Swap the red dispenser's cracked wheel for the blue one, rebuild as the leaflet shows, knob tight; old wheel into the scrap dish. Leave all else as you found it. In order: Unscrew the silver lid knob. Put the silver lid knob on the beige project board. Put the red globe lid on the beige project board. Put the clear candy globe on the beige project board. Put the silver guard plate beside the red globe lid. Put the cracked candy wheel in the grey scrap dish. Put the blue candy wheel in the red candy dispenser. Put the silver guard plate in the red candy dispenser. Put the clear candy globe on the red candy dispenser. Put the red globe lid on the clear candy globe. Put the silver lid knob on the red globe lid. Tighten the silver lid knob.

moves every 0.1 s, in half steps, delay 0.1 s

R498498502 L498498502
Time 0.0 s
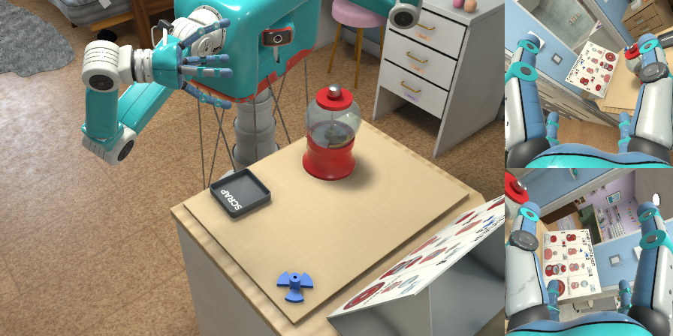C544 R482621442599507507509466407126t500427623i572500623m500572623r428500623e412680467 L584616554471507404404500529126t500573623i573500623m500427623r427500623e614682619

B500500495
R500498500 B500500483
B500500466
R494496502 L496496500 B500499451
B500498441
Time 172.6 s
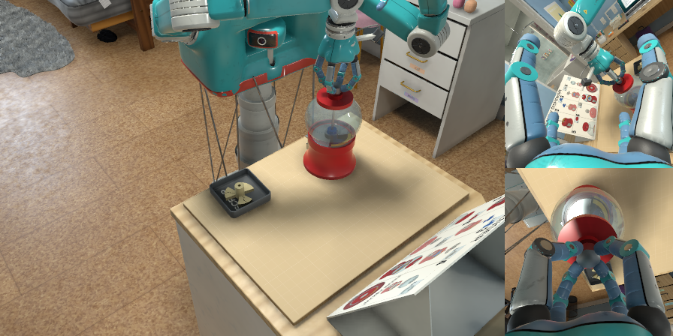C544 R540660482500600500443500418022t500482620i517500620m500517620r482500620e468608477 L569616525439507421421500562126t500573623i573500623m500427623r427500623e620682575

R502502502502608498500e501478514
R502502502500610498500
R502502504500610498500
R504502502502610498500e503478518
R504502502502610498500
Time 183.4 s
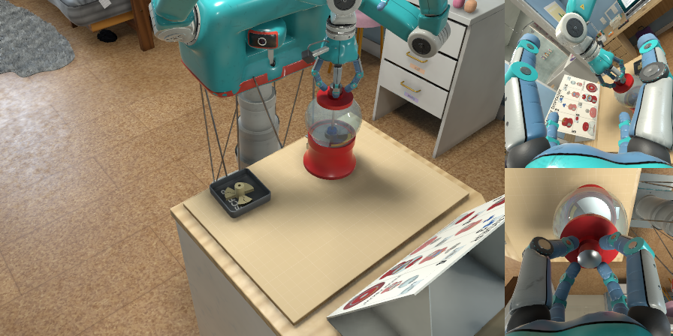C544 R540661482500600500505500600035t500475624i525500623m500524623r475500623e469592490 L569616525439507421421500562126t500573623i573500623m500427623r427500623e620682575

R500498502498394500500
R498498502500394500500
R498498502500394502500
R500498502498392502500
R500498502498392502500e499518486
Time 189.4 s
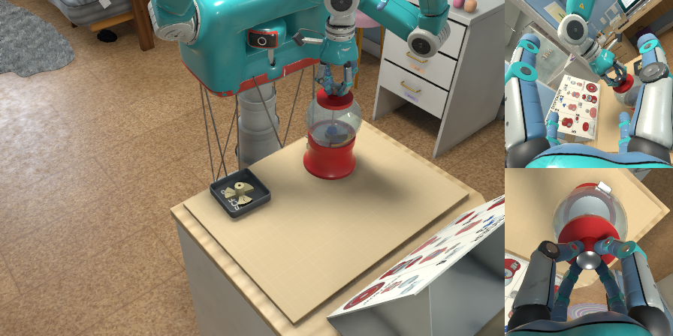C544 R540662482500600500590500543020t500483623i517500622m500517623r483500623e472586499 L569616525439507421421500562126t500573623i573500623m500427623r427500623e620682575

hold
Rt500516492i480500489m500479488r521500488
Rt500506498i493500497m500492497r508500497
R500492502500498500500t500499500i501500500m500501500r499500500
R500494502500496500500t500498500i502500500m500502500r498500500
R500494502500494500500t500497499i503500499m500503499r497500499
R500496502500486500500t500497499i503500499m500504499r496500499
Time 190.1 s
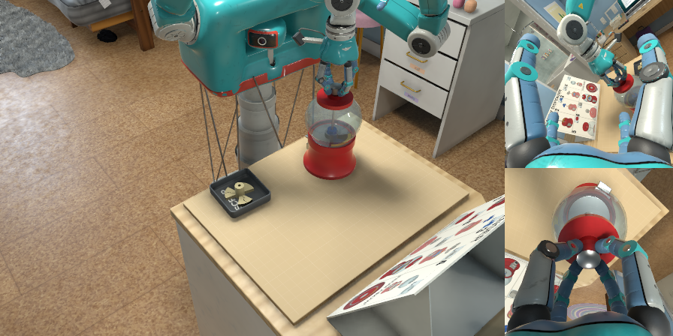C544 R540662482500600500590500544025t500480624i519500623m500519623r481500623e472586499 L569616525439507421421500562126t500573623i573500623m500427623r427500623e620682575

R498498502500470500500t500495499i506500500m500506500r494500500
R498500502498438502500t500495500m500504501r496500501
R498500502498408502500t500497500i502500501m500503501
R498498502498396502500r499500500
R498498502498394502500t500501500
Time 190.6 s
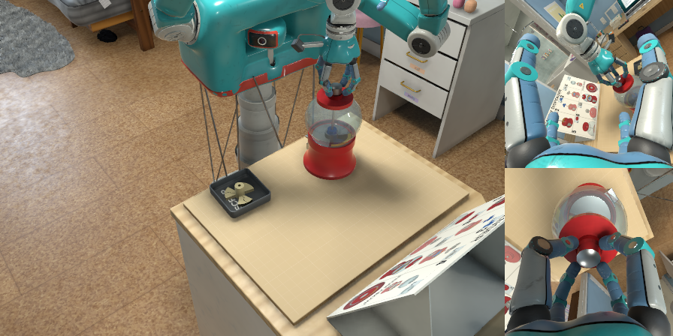C544 R540661482500600500561500579036t500474623i525500623m500524623r476500623e470589495 L569616525439507421421500562126t500573623i573500623m500427623r427500623e620682575

R498498502500392502500
R500498502500392502500e493522478
R500498500498394502500
R498498502498394502500
R498496502498394500500
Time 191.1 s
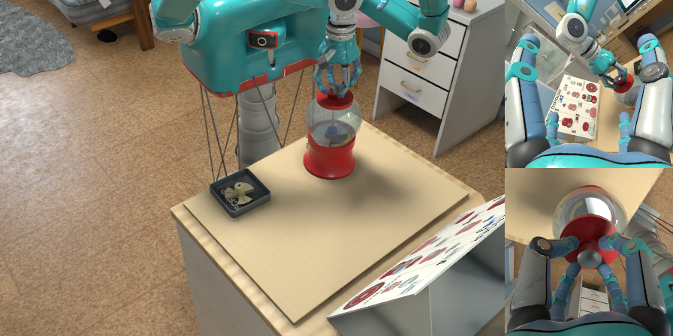C544 R540662482500600500464500593035t500475623i524500623m500524623r476500623e468595487 L569616525439507421421500562126t500573623i573500623m500427623r427500623e620682575

R498498500498392500500
R500498502498392502500
R500498502500394502500e501518486
R500498502500394502500
R498496502498394502500
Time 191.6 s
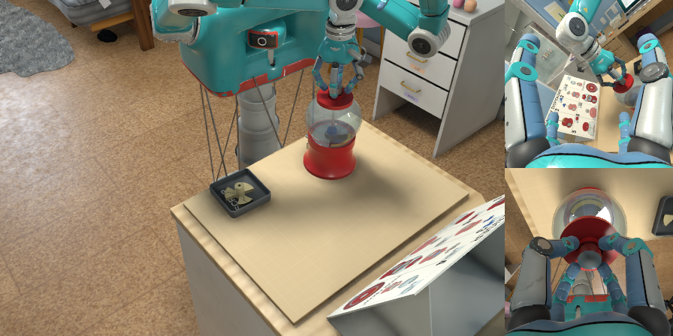C544 R540662482500600500402500519035t500475623i524500623m500524623r475500623e467601482 L569616525439507421421500562126t500573623i573500623m500427623r427500623e620682575

R498498500498392502500
R500498500498392502500
R500498502498394502500
R498498504500394502500e501518490
R498498502500392502500
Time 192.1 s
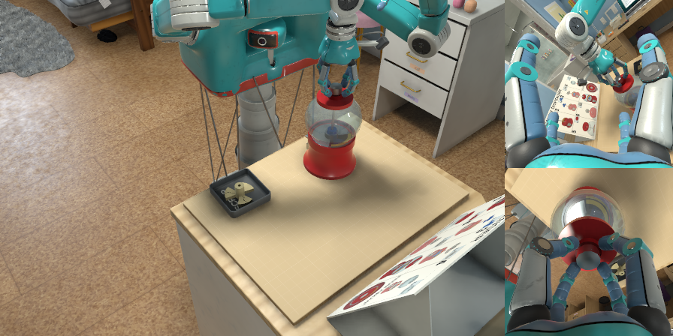C544 R540661482500600500432500427035t500475623i524500623m500524623r475500623e467608477 L569616525439507421421500562126t500573623i573500623m500427623r427500623e620682575

R500496500498392502500
R500498502498394502500
R500498502500394502500
R498498502500392502500e502512494
R498498502500392502500
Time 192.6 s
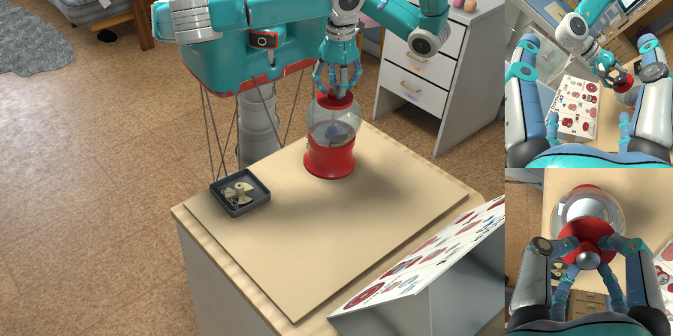C544 R540661482500600500526500404035t500475623i524500623m500524623r475500623e468613475 L569616525439507421421500562126t500573623i573500623m500427623r427500623e620682575

R498496502498392502500
R500496502498402502500
R500498502500438500500
R500498502500478500500
hold
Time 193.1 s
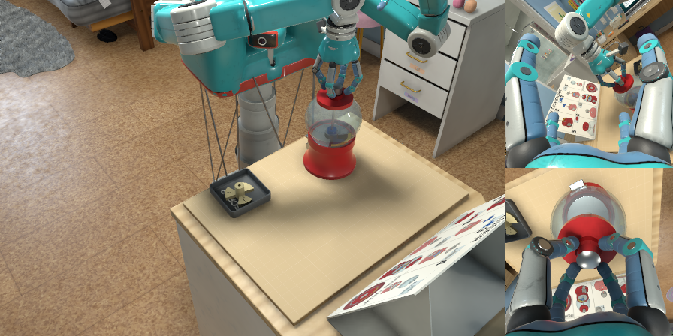C544 R540661482500600500591500459035t500475623i524500623m500524623r475500623e469617473 L569616525439507421421500562126t500573623i573500623m500427623r427500623e620682575

hold
Rt500504500i496500500m500496500r504500500
R498498502500502500500t500505500i495500500m500495500r505500500
Rt500505500i495500500m500495500
R500496502500504500500t500505500i495500500m500495500r505500500
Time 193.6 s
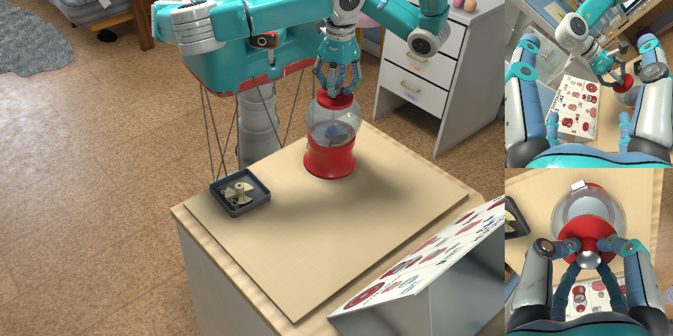C544 R540662482500600500591500459029t500479623i521500623m500521623r479500623e469617473 L569616525439507421421500562126t500573623i573500623m500427623r427500623e620682575

R500496502500516500500t500505500i495500500m500495500r505500500
R500496502500532500500t500501500i495500500m500495500r505500500
R500498502500562498500t500505497i494500497m500494497r506500497
R500498502500592498500t500513493i483500491m500483491r517500491e496480508
R498498502500606498500t500520488i474500483m500474483r526500483
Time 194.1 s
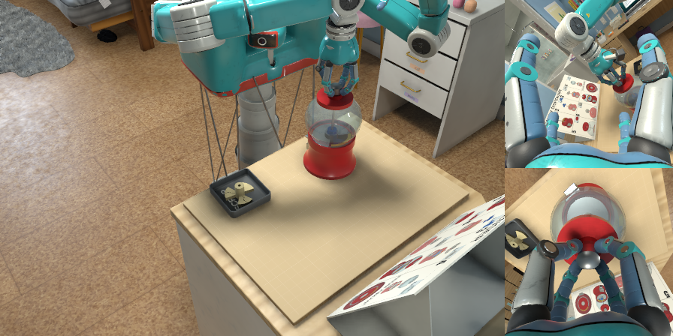C544 R540662482500600500571500429023t500481623i518500624m500518624r481500624e469616474 L569616525439507421421500562126t500573623i573500623m500427623r427500623e620682575

R500496502500608498500t500521488i472500482m500472482r528500482
R500494502502606498500t500520489i473500483r527500483
R500494502502606496500m500473483
R500494502500608496500
R500494502500608498500e497474514
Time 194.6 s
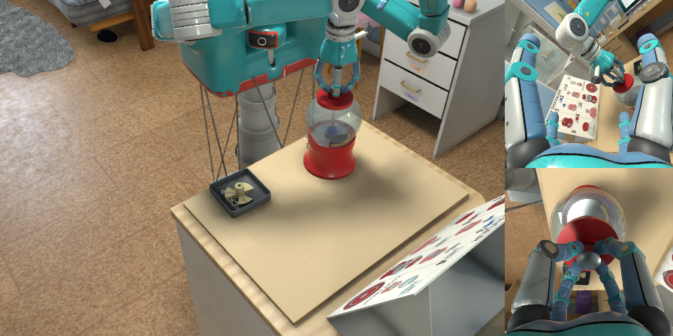C544 R540662482500600501478501403020t500483622i517500622m500517623r483500622e468611476 L569616525439507421421500562126t500573623i573500623m500427623r427500623e620682575

R500494502500608498500
R500494502500606498500
R500494502500606498500
R500494502500608498500e499476516
R500494502500608498500
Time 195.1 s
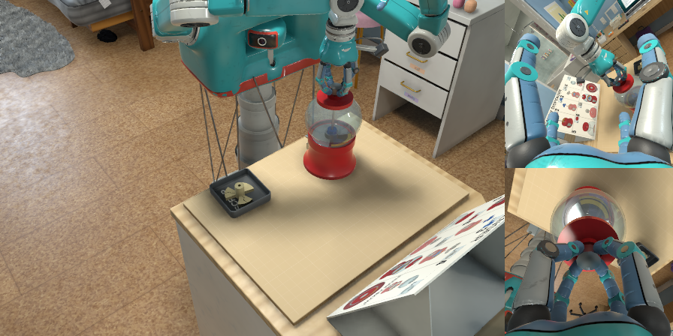C544 R540662482500600500405500467020t500483623i517500622m500517623r483500622e467606479 L569616525439507421421500562126t500573623i573500623m500427623r427500623e620682575

R500494502500608498500
R500494502500606496500
R500494502500606496500e501472520
R502494502502608498500
R502494502502608498500
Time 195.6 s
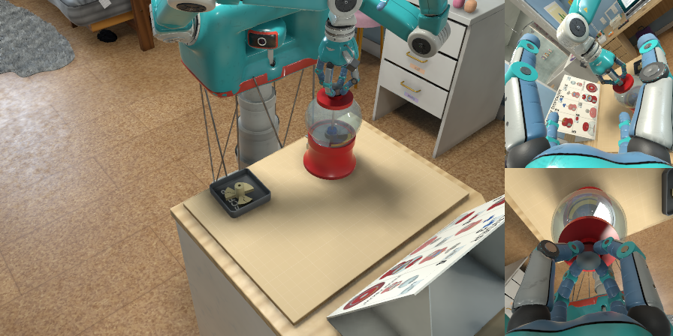C544 R540662482500600500423500563020t500483623i517500623m500517623r483500622e467599483 L569616525439507421421500562126t500573623i573500623m500427623r427500623e620682575

R500494502500608498500
R502494502500608498500
R502494502500606498500e508474529
R500494502500606498500
R502494502500608498500
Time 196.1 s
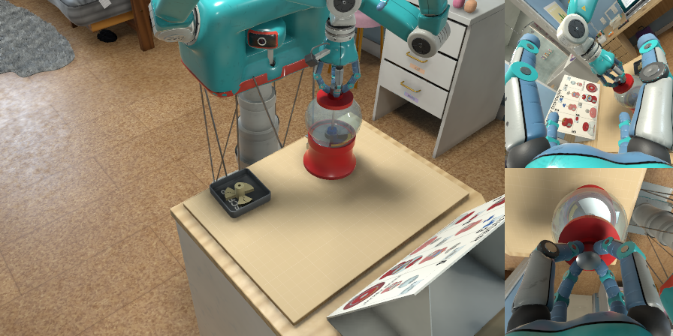C544 R540662482500600500513500599020t500483623i517500623m500517623r483500622e469593489 L569616525439507421421500562126t500573623i573500623m500427623r427500623e620682575

R502494502500608498500
R500492502500606498500
R502492502500600498500
R500492502500562498500
R500492502500522498500
